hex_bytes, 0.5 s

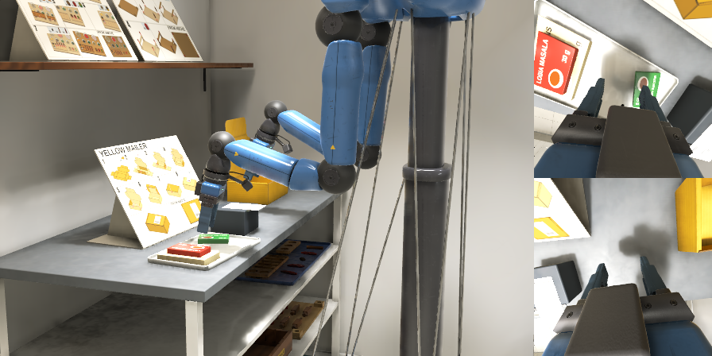R -50 356 2222, -35 93 12, 33 0 94, 60. L -166 428 1800, -21 98 3, 14 0 99, 64. Base. Camera 492, 0 16 99, 100 0 0

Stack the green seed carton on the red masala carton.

8008008008008008005CA7A6AAD7E88607F165F517800800800
